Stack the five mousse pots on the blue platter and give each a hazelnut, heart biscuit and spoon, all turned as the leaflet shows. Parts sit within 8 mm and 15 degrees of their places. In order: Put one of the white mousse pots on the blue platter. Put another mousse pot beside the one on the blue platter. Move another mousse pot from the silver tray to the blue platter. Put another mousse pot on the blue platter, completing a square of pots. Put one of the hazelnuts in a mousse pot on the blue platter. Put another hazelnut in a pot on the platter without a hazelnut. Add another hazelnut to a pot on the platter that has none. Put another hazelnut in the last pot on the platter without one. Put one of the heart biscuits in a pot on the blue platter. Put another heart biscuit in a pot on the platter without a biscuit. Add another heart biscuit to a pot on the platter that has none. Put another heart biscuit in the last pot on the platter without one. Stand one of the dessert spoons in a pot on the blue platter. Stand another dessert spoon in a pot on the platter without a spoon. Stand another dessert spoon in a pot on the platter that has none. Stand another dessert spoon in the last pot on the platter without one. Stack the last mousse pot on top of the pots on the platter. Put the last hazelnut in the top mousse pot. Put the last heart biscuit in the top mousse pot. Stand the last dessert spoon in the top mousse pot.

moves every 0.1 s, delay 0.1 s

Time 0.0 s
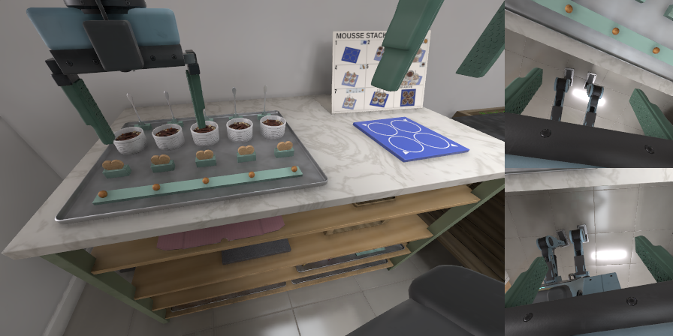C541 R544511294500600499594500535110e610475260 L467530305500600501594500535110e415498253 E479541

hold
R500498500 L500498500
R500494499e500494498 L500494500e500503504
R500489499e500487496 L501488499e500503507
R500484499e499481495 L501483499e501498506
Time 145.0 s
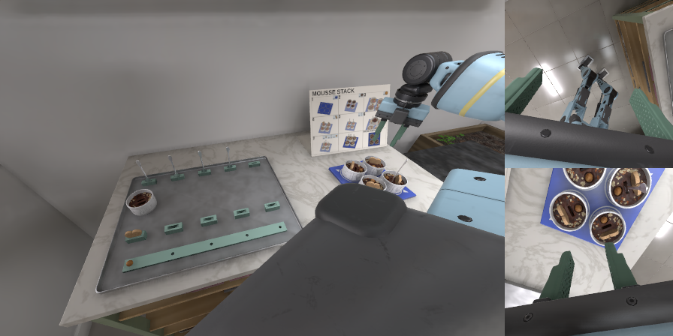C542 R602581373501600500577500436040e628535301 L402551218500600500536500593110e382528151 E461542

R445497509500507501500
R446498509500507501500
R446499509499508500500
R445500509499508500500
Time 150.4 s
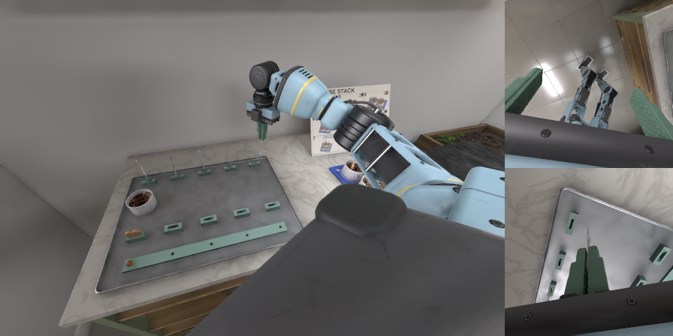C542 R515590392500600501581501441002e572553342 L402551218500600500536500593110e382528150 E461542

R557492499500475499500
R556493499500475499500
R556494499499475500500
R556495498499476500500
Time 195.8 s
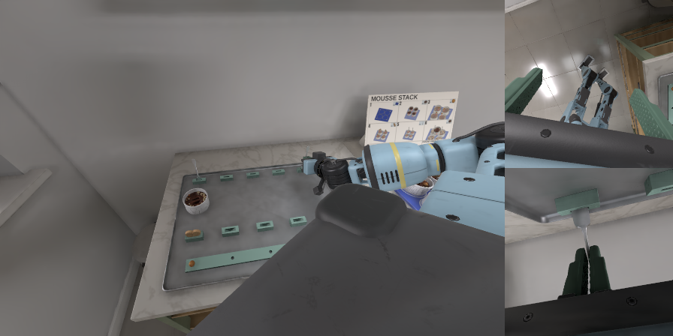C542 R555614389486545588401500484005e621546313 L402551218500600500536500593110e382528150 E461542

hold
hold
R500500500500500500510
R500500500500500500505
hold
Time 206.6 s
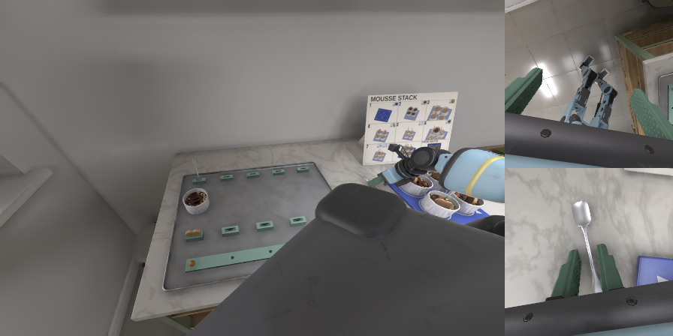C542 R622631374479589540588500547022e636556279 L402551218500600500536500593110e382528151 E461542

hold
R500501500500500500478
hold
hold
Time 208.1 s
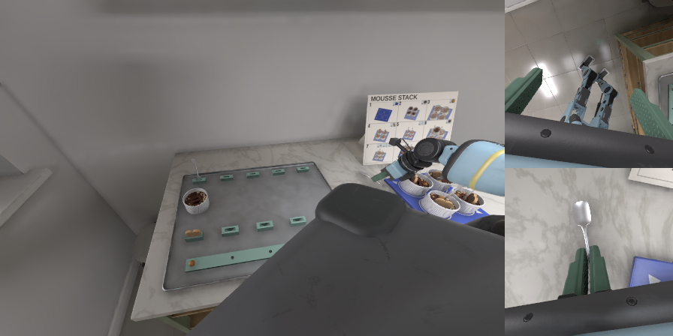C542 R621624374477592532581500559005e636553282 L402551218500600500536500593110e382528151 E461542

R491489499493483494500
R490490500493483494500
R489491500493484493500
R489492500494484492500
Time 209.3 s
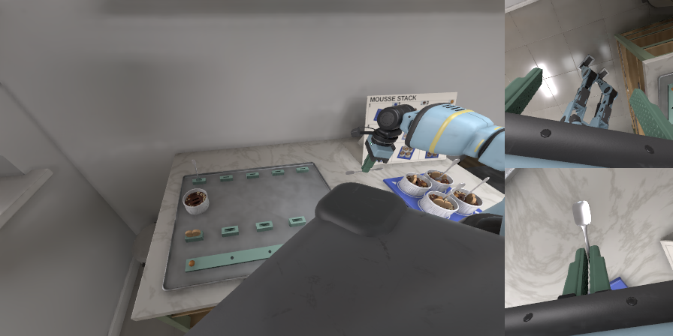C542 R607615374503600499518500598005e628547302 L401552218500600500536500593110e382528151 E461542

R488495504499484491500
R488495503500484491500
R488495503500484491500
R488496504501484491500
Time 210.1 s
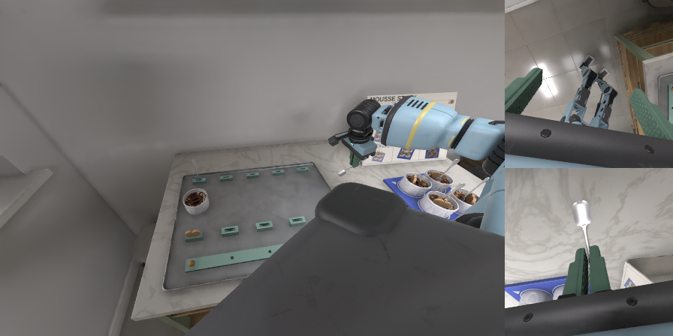C542 R596611378528595509469500595005e623545309 L401552218500600500536500593110e382528151 E461542

R486496505504484491500e497503505
R486496505504484492500e497502504
R486496506505484493500
R486497506505484493500
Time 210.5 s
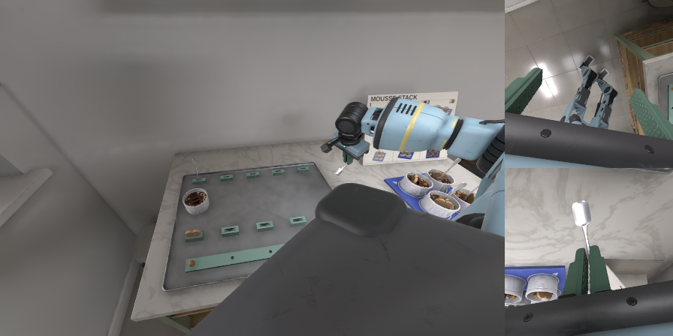C542 R590608379536590523446500584005e622545311 L402551218500600500536500593110e382528151 E461542

R486497506506484492500
R485497506506484493500
R485497506506483494500
R485497506507483494500
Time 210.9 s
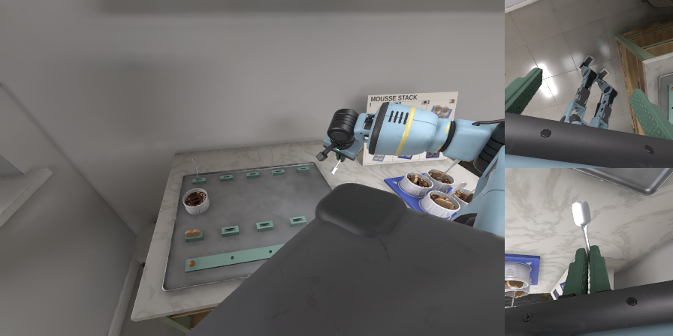C542 R584607382538583540427500568005e622545312 L402551218500600500536500593110e382528151 E461542

R485497506508484494500
R484497506508484495500
R483498506508484495500
R483498506508483496500
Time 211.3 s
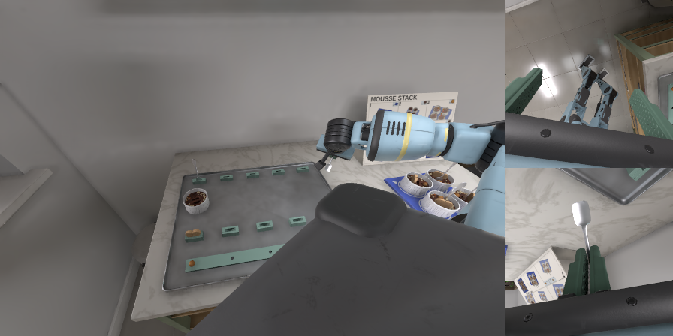C542 R577606385532575558412500548005e622545311 L402551218500600500536500593110e382528151 E461542

R483498506508483496500
R483498505509484497500
R482499505509484498500
R483500505509483498500
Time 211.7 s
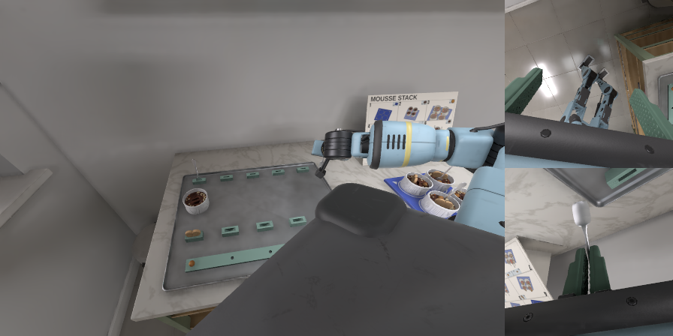C542 R569605387519565574403500525005e623545310 L402551218500600500536500593110e382528151 E461542

R483500505509483498500
R482500504509483499500e504503496
R482501504509484500500
R482503504509484500500
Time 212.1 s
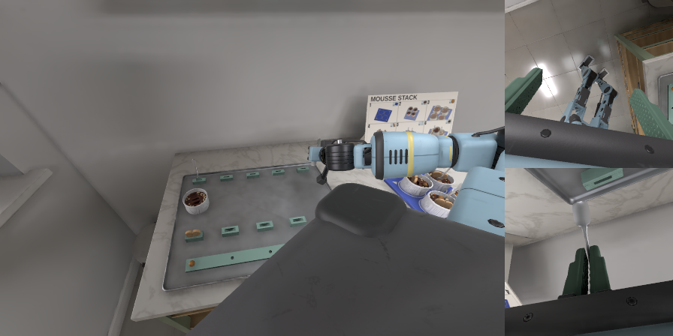C542 R561605389500554584400500500005e624545308 L402551218500600500536500593110e382528151 E461542

R485508503507487500500
R489509502504492501500
R494506501502496501500
hold
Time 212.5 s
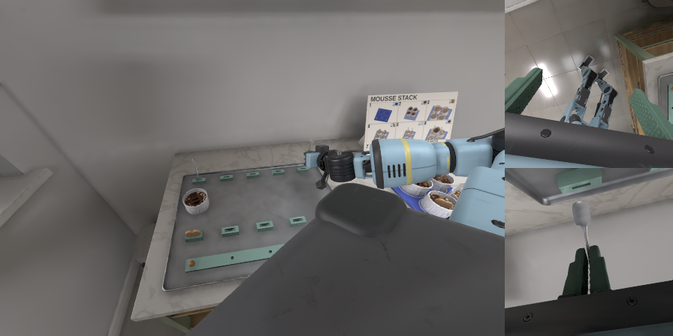C542 R555608390486546588401500484005e623546309 L402551218500600500536500593110e382528151 E461542

R500500500
hold
hold
R499500499
R498500498500501499500
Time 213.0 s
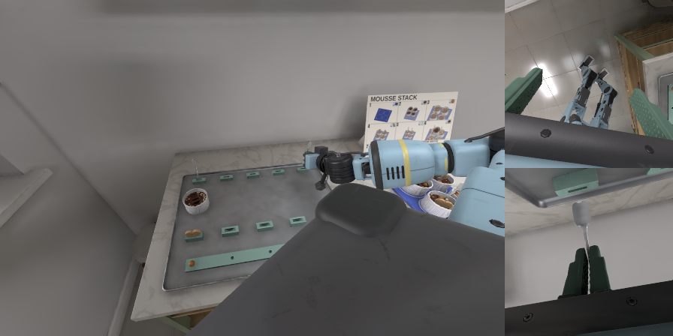C542 R555608390485545588401500483005e623546310 L402551218500600500536500593110e382528151 E461542

R498503498
R499506499
R500508500
R500508500
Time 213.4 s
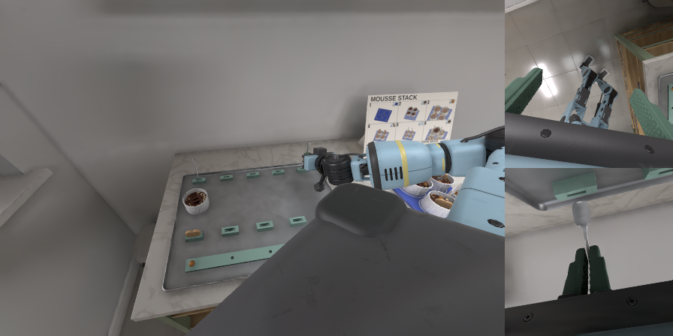C542 R554610389486546588401501484005e622546311 L402551218500600500536500593110e382528151 E461542

R500507500
R500507500
hold
R500501500
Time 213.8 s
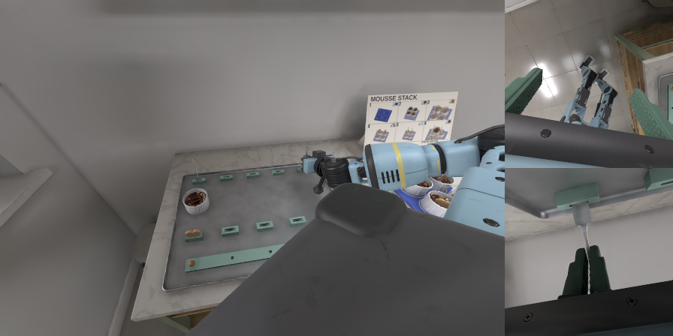C542 R554613389486546588401501484005e621547312 L402551218500600500536500593110e382528151 E461542

hold
hold
R500502500
R500505500500500501500
hold
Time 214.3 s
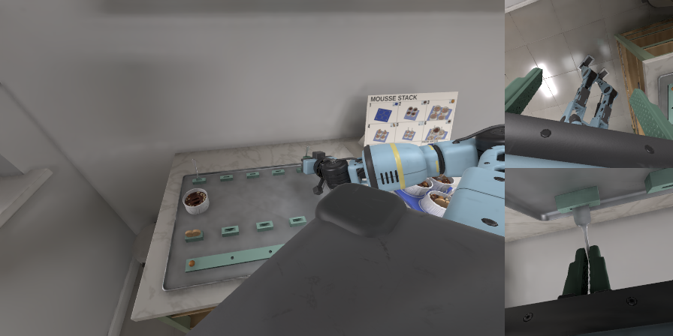C542 R554614389486545588401500484005e621547313 L402551218500600500536500593110e382528151 E461542

hold
hold
R500500500500500500510
R500500500500500500505
hold
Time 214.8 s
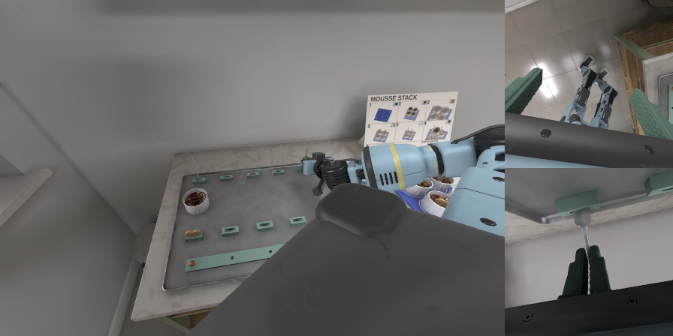C542 R554614389486546588401500484014e621547313 L402551218500600500536500593110e382528151 E461542

hold
R500500500500500500521
hold
hold
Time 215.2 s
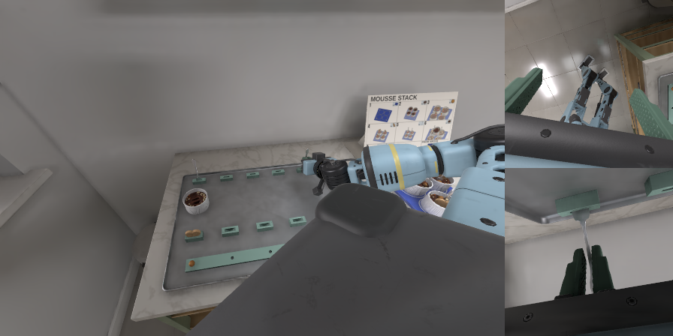C542 R554614389486546588401500484019e621547313 L402551218500600500536500593110e382528151 E461542

hold
R500497497
R501491492
R502484486
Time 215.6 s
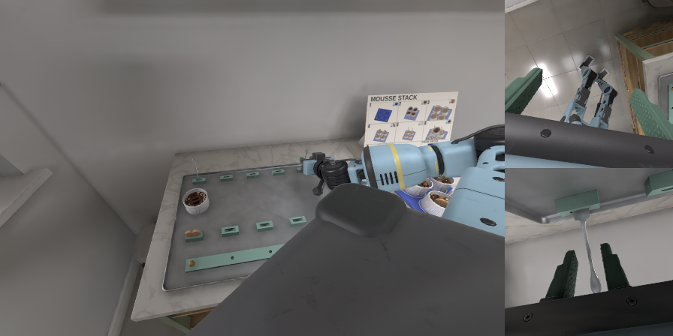C542 R555613388486546588401500484030e622546311 L402551218500600500536500593110e382528151 E461542

R503479482
R503479482
R503483485e511498483
R501489491
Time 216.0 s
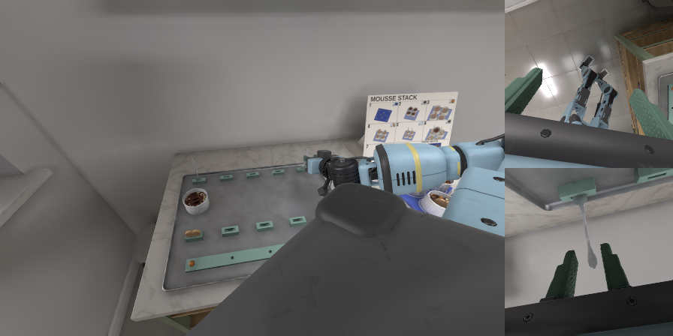C542 R556605381486545588401500484030e627544304 L402551218500600500536500593110e382528151 E461542

R500496497
hold
hold
hold
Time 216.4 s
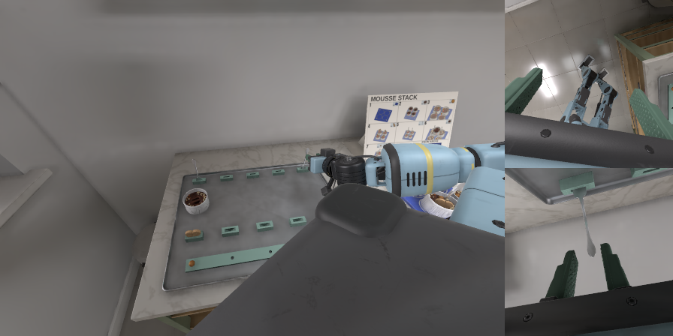C542 R556603380486545588401500484030e628544303 L402551218500600500536500593110e382528151 E461542

R500495499
R500490500499502500500
R503489502493511500500
R504490503485521500500
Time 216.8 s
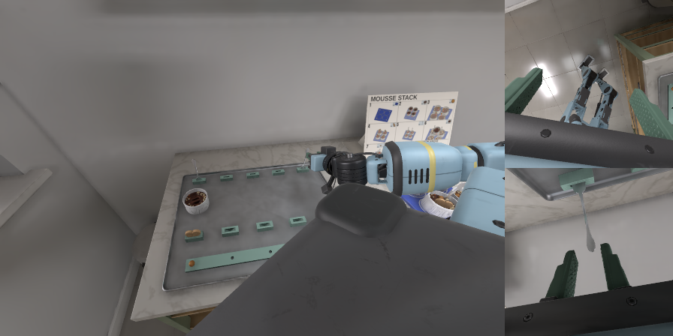C542 R557599380492549587400499491030e627544304 L402551218500600500536500593110e382528151 E461542

R503491504481526501500
R503492505481527503510
R503493505481527505500
R502493505481527506500
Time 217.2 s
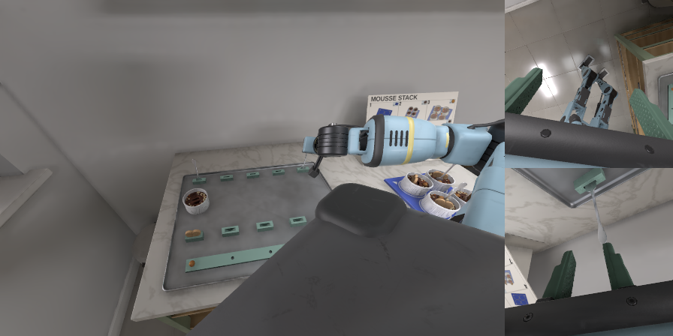C542 R558596382520572567405499530040e618545316 L402551218500600500536500593110e382528151 E461542

R500494506482527508500
R499494507484527510500
R498495507485527511500
R497496508486527512500e481494516
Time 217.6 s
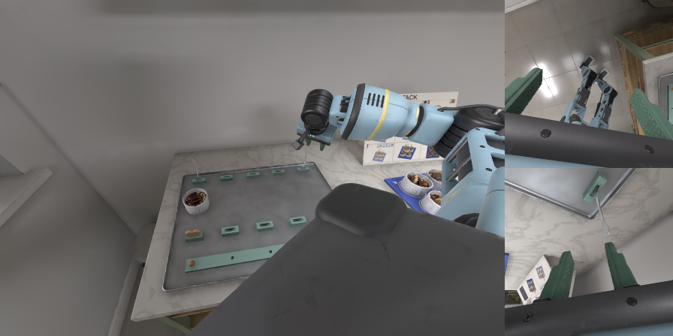C542 R558593385530589536425499566040e608545325 L402551218500600500536500593110e382528151 E461542

R497498509487527514500
R496500510489526516500
R496505509491526516500
R496508509492526516500
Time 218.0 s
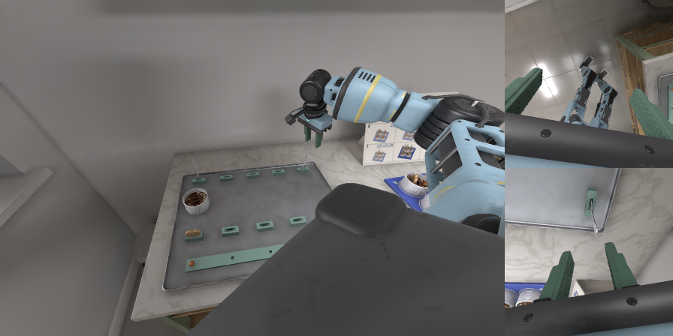C542 R557594389518598509457500590040e602543330 L402551218500600500536500593110e382528151 E461542

R495511506495523516500
R496512503497519513500
R499508501499511507500
hold
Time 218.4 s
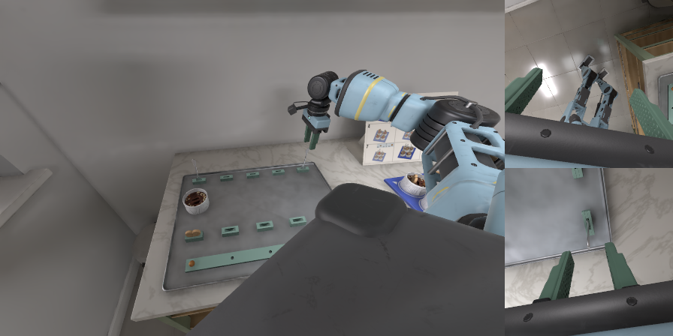C542 R555598391501600500484500599040e602545330 L402551218500600500536500593110e382528151 E461542

hold
hold
R500510500
R500521500500500501482
R500527500
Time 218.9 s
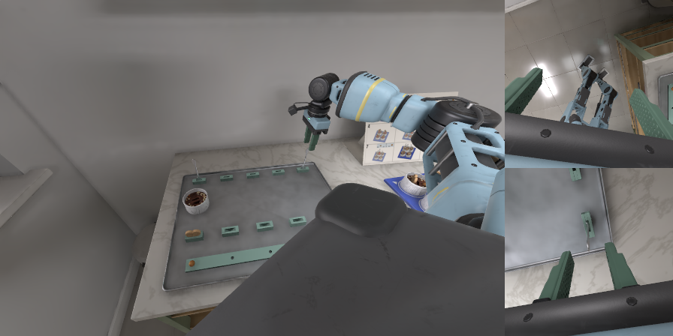C542 R555601391500600500484500599040e603545330 L402551218500600500536500593110e382528151 E461542

R500527501500500500500
R500521500
R500512500
R500505500
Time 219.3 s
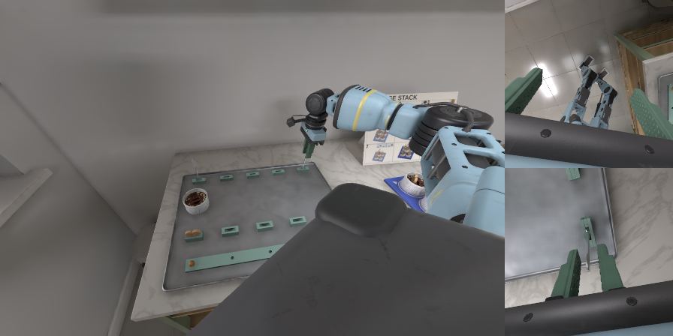C542 R555611391500600500484500599022e602547330 L402551218500600500536500593110e382528151 E461542

hold
hold
R500500500500500500478
hold
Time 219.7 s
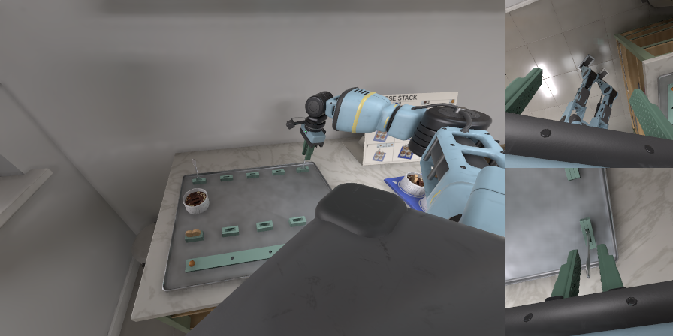C542 R555612391500600500484500599022e602547330 L402551218500600500536500593110e382528151 E461542

hold
hold
hold
hold
R500489500
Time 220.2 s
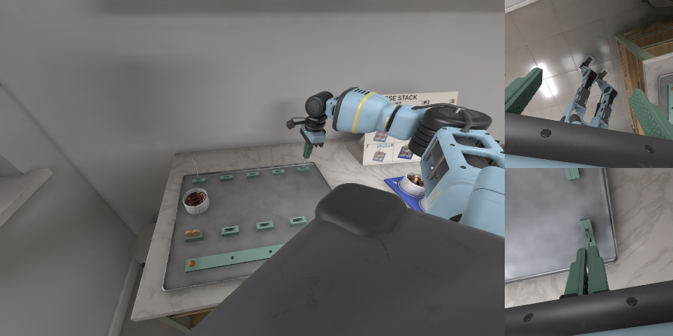C542 R555612391500600500484500599002e602547330 L402551218500600500536500593110e382528151 E461542

R502477499500501500500
R511472497500510500500
R522473494500520500500
R536477490499527500500
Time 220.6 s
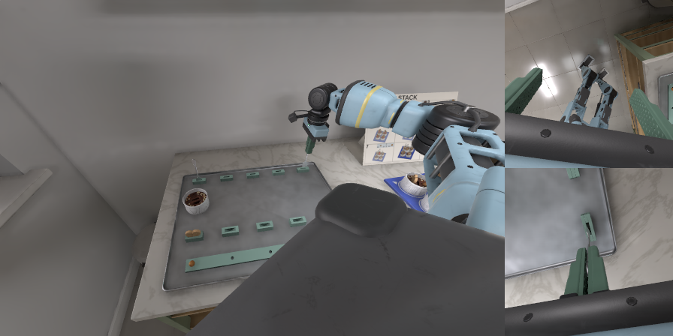C542 R558603390500600500495500600002e606545327 L402551218500600500536500593110e382528151 E461542

R546480488499532500500
R550484486500534500500
R551487486500533500500
R552489486499533500500
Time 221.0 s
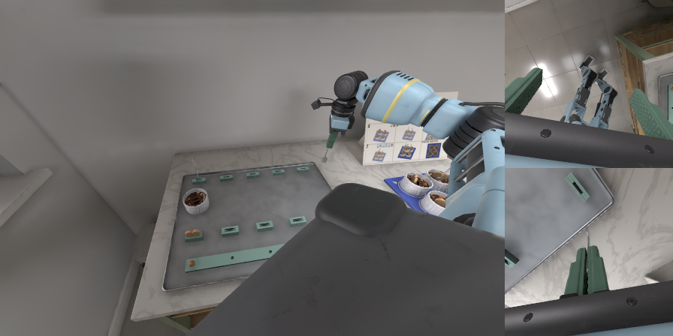C542 R578594385500600501541500591002e618544316 L402551218500600500536500593110e382528151 E461542

R552490486500533500500e522501475
R552492486500533500500
R552493486500533500500
R552494486500533500500
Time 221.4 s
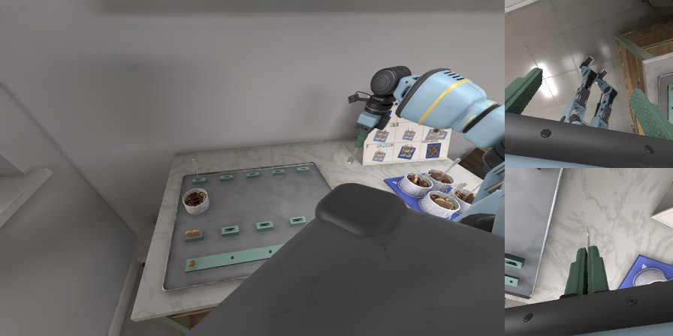C542 R601590379500600500580500559002e627544304 L402551218500600500536500593110e382528151 E461542

R552494486500533500500
R553495486499533500500e510501480
R552497486500533500500e509503482
R552498486500533500500e507502485
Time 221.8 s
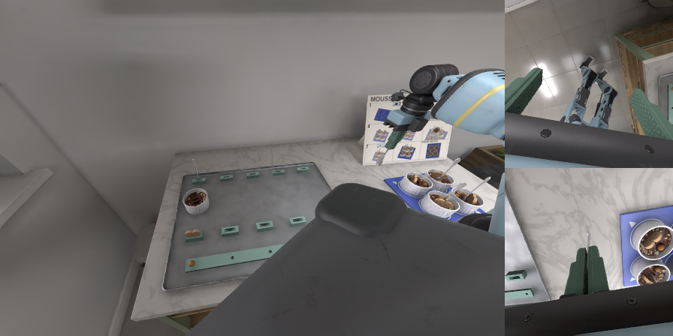C542 R624588373499600500599501513002e631544296 L402551218500600500536500593110e382528151 E461542

R552499485500533500500e506499488
R551501486499532499500e503501491
R548503487500530499500
R538509490500525499500
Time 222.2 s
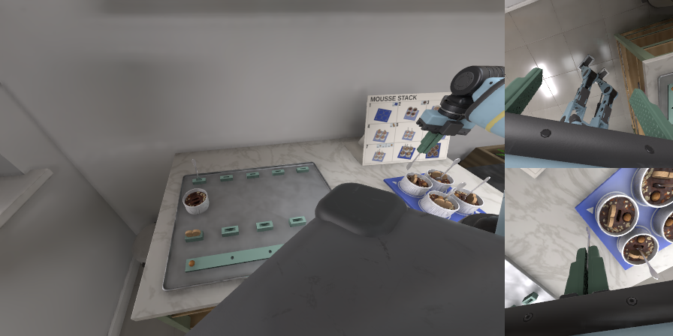C542 R646588367500600500593500464002e633544291 L402551218500600500536500593110e382528151 E461542

R526512493500518500500
R513516497500509500500
R504519500
R500519500
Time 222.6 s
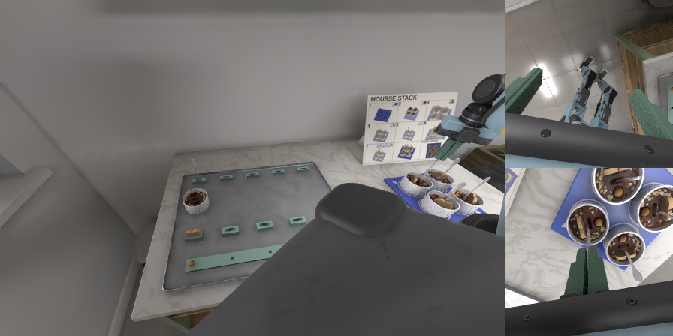C542 R656594364500600500583500444002e633545291 L402551218500600500536500593110e382528151 E461542

R499516500500500500500
R500509500
R500503500
hold
